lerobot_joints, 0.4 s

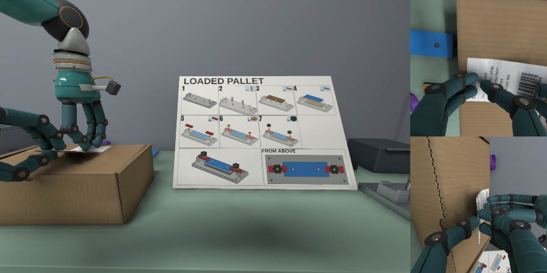R joints 124 -15 -99 68 -127 85 -61, 451 263 983, 88 0 -48, 48 0 88, 0, tips 0 -8 145, 12 7 146, -12 7 146. L joints 115 62 -111 83 -64 70 -145, 541 261 971, 0 -1 -100, -100 0 0, 2, tips 0 11 145, 12 -8 146, -12 -9 146. Torso joints 470. Base. Head 0 14. Camera 199 0 1071, 97 0 -25, 0 -100 0
{"right_j1.pos": 124.0, "right_j2.pos": -14.7, "right_j3.pos": -98.9, "right_j4.pos": 68.0, "right_j5.pos": -126.6, "right_j6.pos": 84.9, "right_j7.pos": -60.8, "right_grip.pos": 0, "right_thumb_x.pos": 0.0, "right_thumb_y.pos": -7.6, "right_thumb_z.pos": 145.2, "right_index_x.pos": 11.5, "right_index_y.pos": 7.2, "right_index_z.pos": 146.1, "right_middle_x.pos": -11.5, "right_middle_y.pos": 7.2, "right_middle_z.pos": 145.8, "left_j1.pos": 114.8, "left_j2.pos": 62.1, "left_j3.pos": -110.6, "left_j4.pos": 83.0, "left_j5.pos": -64.5, "left_j6.pos": 70.3, "left_j7.pos": -144.8, "left_grip.pos": 2, "left_thumb_x.pos": 0.0, "left_thumb_y.pos": 10.9, "left_thumb_z.pos": 145.2, "left_index_x.pos": 11.5, "left_index_y.pos": -8.2, "left_index_z.pos": 145.8, "left_middle_x.pos": -11.5, "left_middle_y.pos": -8.8, "left_middle_z.pos": 145.7, "t1.pos": 470.2, "forward.pos": 0.0, "left.pos": 0.0, "turn_left.pos": 0.0, "pan.pos": 0.1, "tilt.pos": 14.4}

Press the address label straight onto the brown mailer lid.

{"right_j1.pos": 124.9, "right_j2.pos": -13.7, "right_j3.pos": -97.6, "right_j4.pos": 68.9, "right_j5.pos": -125.7, "right_j6.pos": 85.3, "right_j7.pos": -61.6, "right_grip.pos": 9, "right_thumb_x.pos": 0.0, "right_thumb_y.pos": -16.8, "right_thumb_z.pos": 144.6, "right_index_x.pos": 11.5, "right_index_y.pos": 14.5, "right_index_z.pos": 146.0, "right_middle_x.pos": -11.5, "right_middle_y.pos": 14.5, "right_middle_z.pos": 145.8, "left_j1.pos": 114.1, "left_j2.pos": 62.1, "left_j3.pos": -110.9, "left_j4.pos": 83.4, "left_j5.pos": -64.7, "left_j6.pos": 69.3, "left_j7.pos": -144.7, "left_grip.pos": 4, "left_thumb_x.pos": 0.0, "left_thumb_y.pos": 10.4, "left_thumb_z.pos": 145.6, "left_index_x.pos": 11.5, "left_index_y.pos": -12.3, "left_index_z.pos": 147.8, "left_middle_x.pos": -11.5, "left_middle_y.pos": -11.7, "left_middle_z.pos": 148.7, "t1.pos": 469.1, "forward.pos": 0.0, "left.pos": 0.2, "turn_left.pos": 0.0, "pan.pos": 0.2, "tilt.pos": 14.4}
